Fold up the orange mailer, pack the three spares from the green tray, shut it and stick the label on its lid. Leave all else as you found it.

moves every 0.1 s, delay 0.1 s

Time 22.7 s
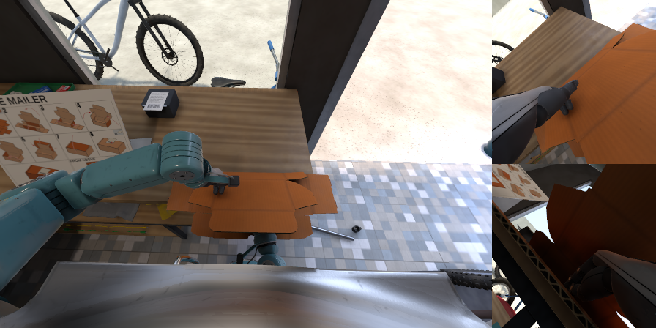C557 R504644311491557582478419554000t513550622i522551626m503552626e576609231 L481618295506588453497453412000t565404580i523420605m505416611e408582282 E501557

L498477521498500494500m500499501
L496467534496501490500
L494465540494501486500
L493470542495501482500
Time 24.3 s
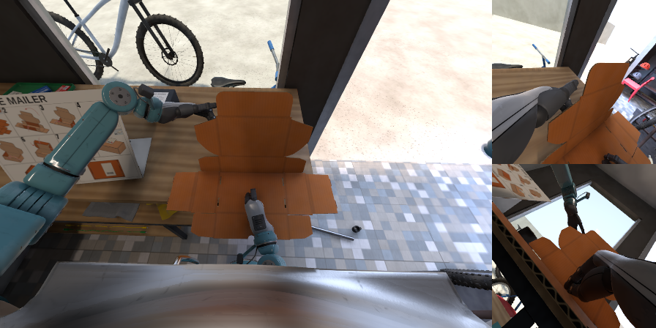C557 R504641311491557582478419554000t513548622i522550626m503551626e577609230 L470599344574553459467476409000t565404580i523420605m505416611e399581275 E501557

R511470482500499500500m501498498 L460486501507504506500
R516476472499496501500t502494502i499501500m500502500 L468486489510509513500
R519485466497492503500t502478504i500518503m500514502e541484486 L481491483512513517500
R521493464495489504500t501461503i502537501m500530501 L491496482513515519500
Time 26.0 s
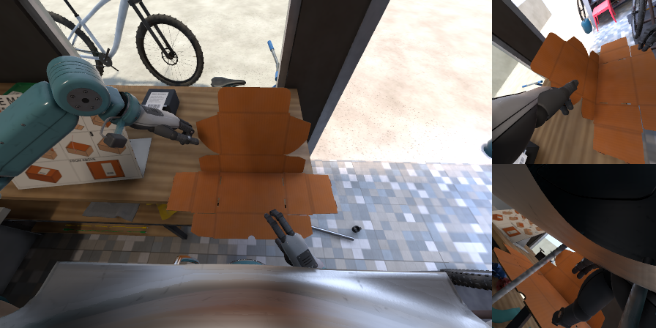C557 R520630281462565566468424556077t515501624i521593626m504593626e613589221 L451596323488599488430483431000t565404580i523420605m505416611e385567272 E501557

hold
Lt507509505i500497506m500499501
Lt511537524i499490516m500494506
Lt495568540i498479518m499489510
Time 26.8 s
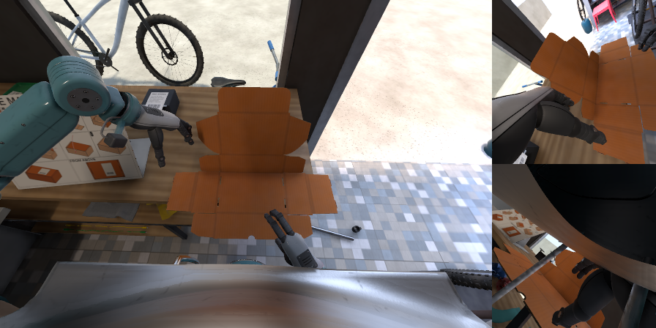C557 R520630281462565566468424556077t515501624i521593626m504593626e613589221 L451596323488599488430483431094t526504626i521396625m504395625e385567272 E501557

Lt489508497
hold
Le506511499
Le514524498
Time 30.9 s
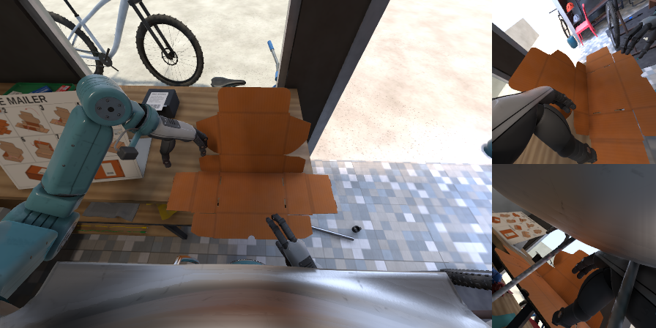C557 R521633278459558571471418550078t515500624i521593626m504593626e611591221 L463605321491599494411489455080t515500625i521405626m504403625e404590270 E501557

R501512499502500501500 L531523493502524495500i500499500m500501500
R500512501 L531525493502524495500t500492500i500508500m500506500
R499512501 L531529493502523495500t500501500i500501500m500502500
R499513501 L528538494502518495500t500499500i499500500m500501500
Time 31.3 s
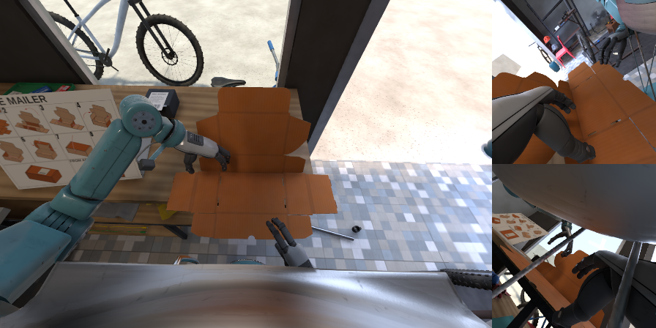C557 R521637278459556572472417549078t515500624i521593626m504593626e609593222 L476615318497600499401496488073t515495625i521408626m504406625e410593270 E501557

R500513502 L523547495501513497500t500505500i500499500m500501500
R499511503 L517553495501508498500
R499509506 L512553497
R498506509 L506539498500500500500
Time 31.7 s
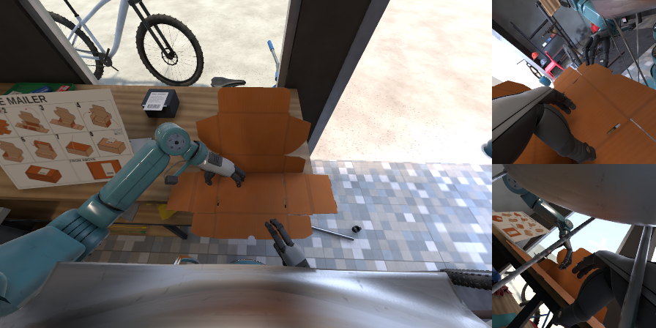C557 R521642280459556572472417549078t515500624i521593626m504593626e607595223 L484637317500600500400500501078t515500625i521407626m504406625e416598266 E501557

R498503511 L501522500
R497501511 L500513500
R497498511499500500500 L500511500
R498486508496501498500 L499509500
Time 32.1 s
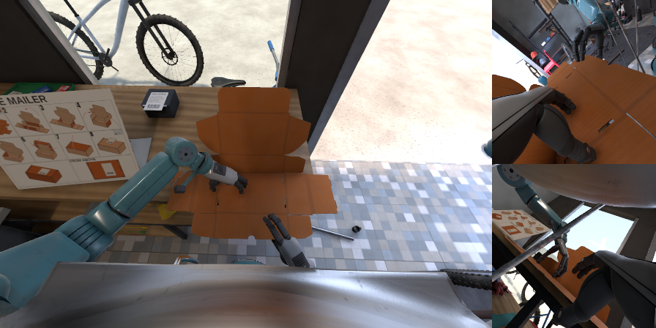C557 R520643285459556572472417549078t515500624i521593626m504593626e606596226 L485643317501600501400501501077t515500625i521407626m505408625e417599265 E501557

R499475505493501496500
R498471507489500494500 Lm499497501
R496472512486500492500 L498509499t499499500i500499499
R495475517484500491500 Li500498499
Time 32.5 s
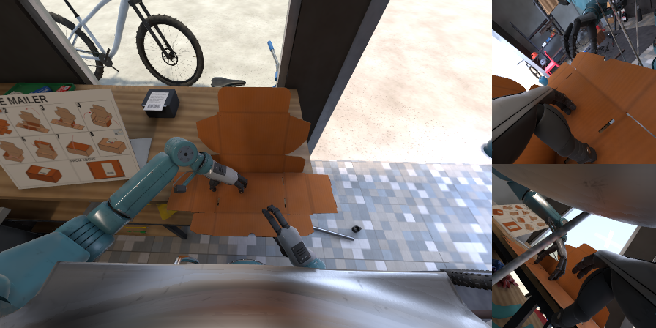C557 R519633288465570562466429561081t515497624i521593626m504593626e610592223 L485643317501600501400501501078t516501625i521408626m504409625e417599265 E501557

R494479520484500491500t500504501 Lm499496501
R493484523483500491500t500506501e496506531 Lt499498500i500499500
R492489525481501491500t500507501e491509544 Lm499495501
R491494526480502490500t500509501e483512549 Li500501500
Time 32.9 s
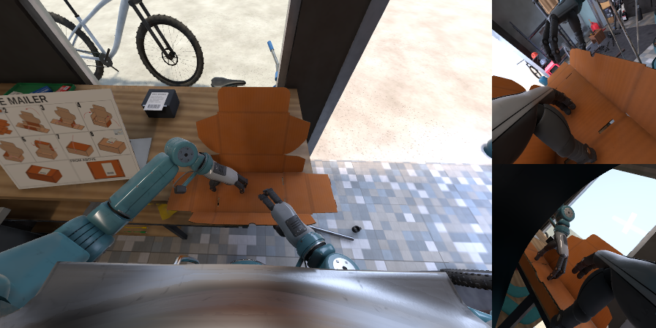C557 R517626296476587543459451577083t515496624i521593626m504593626e608594233 L485643317501600501400501501079t515501624i521406625m504409625e417599265 E501557

R490498526481503490500e475513549 Lt499497499m499494501
R490501527481504490500t500510502e470511548 Lt499497500m499494502
R492503528481506490500e467508546
R494505529481507491500t500510501 L498509500m499494502
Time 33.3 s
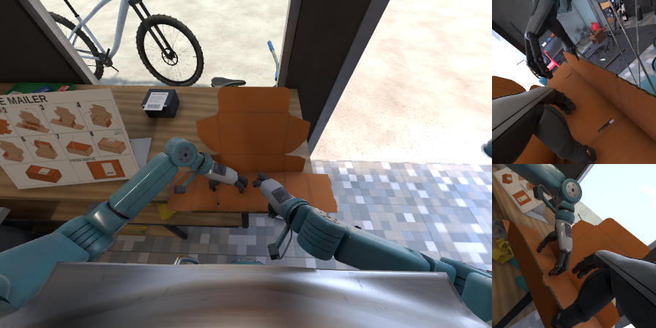C557 R513626305490598518458479588080t515498625i521593626m504593626e597599252 L485643317501600501400501501078t515500624i521407625m504408625e417599265 E501557

R496508531482507491500
R499512531484506493500 Lt499497500m499493501
R501516531486506494500t501508500
R502513523490504496500
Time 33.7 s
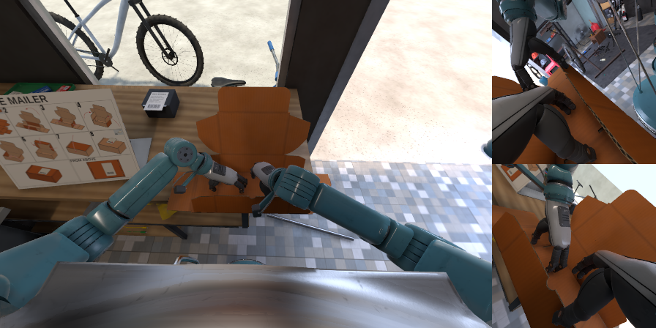C557 R512631315501600495464505593077t515501625i521593626m504593626e586598266 L485643317501600501400501501078t515500624i521407625m504407625e417599265 E501557

Lt499497501m499493502
hold
Rt500504501
hold
R502501497502500500500t499503501 Lm499492501
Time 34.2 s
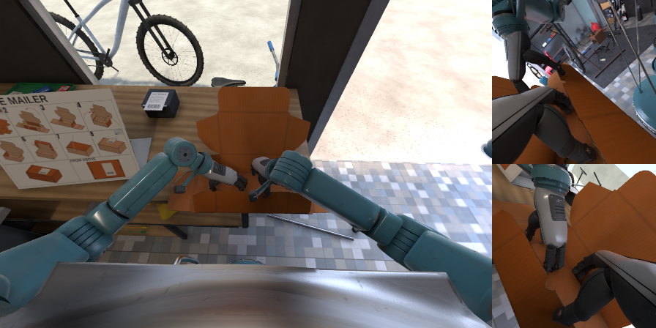C557 R512632318502600492465509593075t516503625i521593626m504593626e584598268 L485643317501600501400501501077t515500624i521407625m504408625e417599265 E501557

R502497484505496501500t499503500
R503490473507493502500t499502500
R505483471507492503500t499500500 Lm499492501
R511477477505492502500t499498500i500497500m500496500
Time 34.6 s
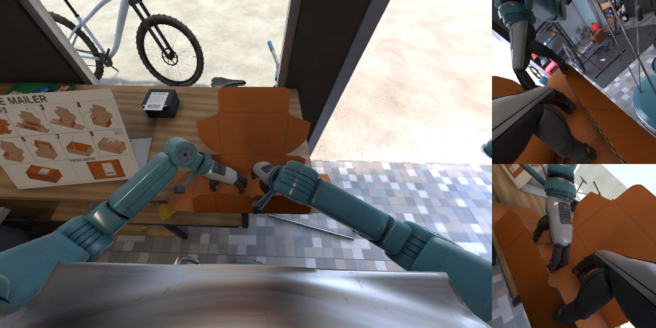C557 R513628310500600499459501591074t516504625i521593626m504593626e591598262 L485643317501600501400501501077t515499625i521407625m504407625e417599265 E501557

R521472489503489501500t499497500i500491500m500490500 Lm499491501
R530474499501485500500t499500500i499500500m500500499e542472503
R536486504500480500500t500508500i500498500m500500499e551462499
R539497507500477501500t500498500m500498500
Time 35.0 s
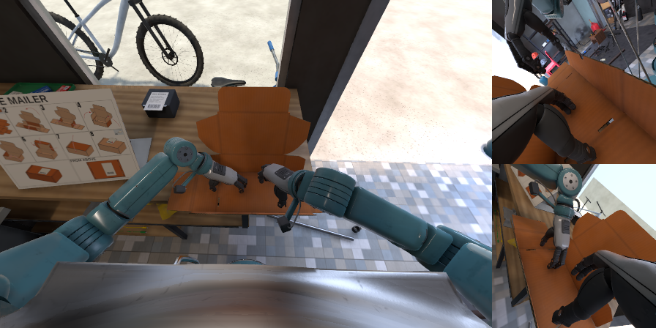C557 R522617306498600504442496582072t515502625i521590626m504588625e607588261 L485643317501600501400501501077t516499625i521407625m504407625e417599265 E501557

R539501507500475501500t500502499i500497499 Lt498498500
R540502508500475501500t500502499i500496500m500495500
R542504510500475502500t500508499i500495500m500496500
R545510513500477503500t500506500i500493500m500496499 Lm498491501
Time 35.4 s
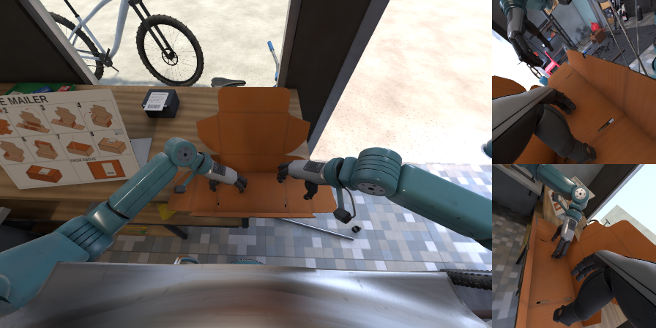C557 R539618309496600503417495556064t515506624i521586625m504584625e624570257 L485643317501600501400501500077t515499624i521407625m504407625e417599265 E501557

R547518517500480505500t500501500i500499500m500499500 Lt498499500
R549526520500482506500t500504500i500498500m500499500
R549529523500484506500t500501500i500501500m500501500
R540526519500487505500
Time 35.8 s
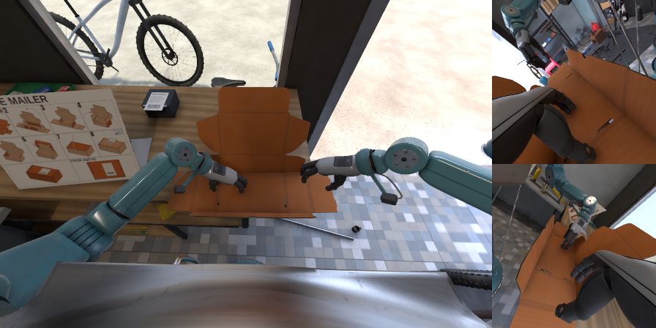C557 R559626316488599501405488530056t515511624i521582625m504582625e627565255 L485643317501600501400501501077t515499624i521407625m504407625e417599265 E501557

R521515510500493503500 Lm498490500
hold
hold
R500501501 Lm499492501
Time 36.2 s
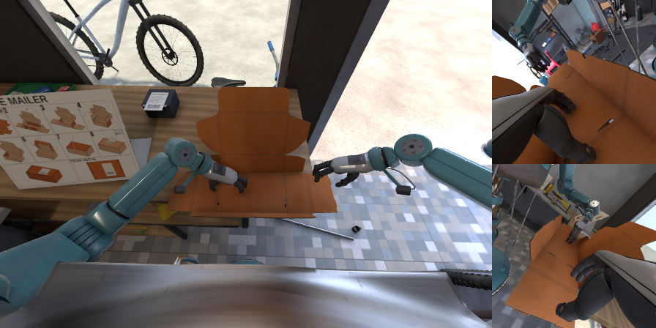C557 R567631320484599500404485522056t515511624i521583625m504583625e626567256 L485643317501600501400501500078t515499624i521407625m504405625e417599265 E501557

hold
Re497509497 Lt498499500
Re493517493
Re490522492 Lm499493501
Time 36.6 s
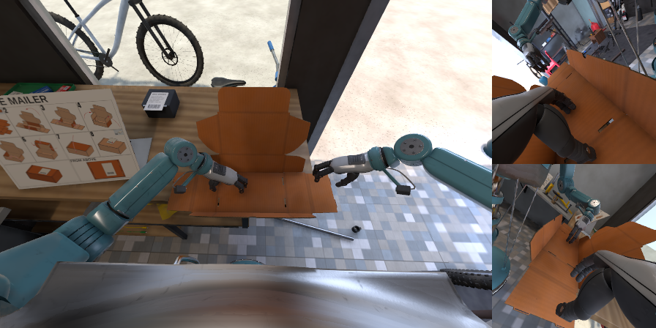C557 R567631320485599500404485522056t515511624i521583625m504583625e625570255 L485643317501600501400501500078t515500624i521407625m504405625e417599265 E501557

R500500501e488523492
Re486525492 Lm500493501
Re484525493 Lt498499500
Re481526494 Lm500494501
